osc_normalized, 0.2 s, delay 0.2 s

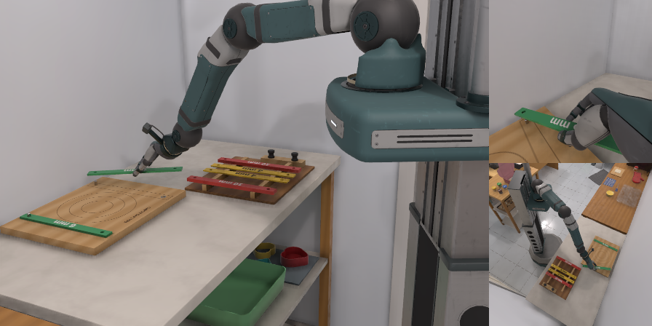R 618 -513 67, 70 1 -71, 4 -100 2, 9, tips 15 30 124, 15 65 125, 7 44 63. Base. Camera 279 996 587, 2 -95 -32, -100 -2 -2

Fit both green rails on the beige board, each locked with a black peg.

[0.000, 0.000, 0.000, 0.000, 0.000, 0.000, 1.00, 0.000, 0.000, 0.000, 0.000, 0.000, 0.000, 0.000, 0.000, 0.000, 0.000, 0.000, 0.000]
